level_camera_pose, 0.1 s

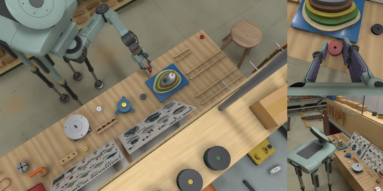R 46 1346 636, 50 77 -40, -64 0 -77, 35. Base. Camera 1412, 1 95 32, 100 -1 0
R512836409550577460436500423035 B500500500

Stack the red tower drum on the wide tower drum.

R515825407554577465445500417026
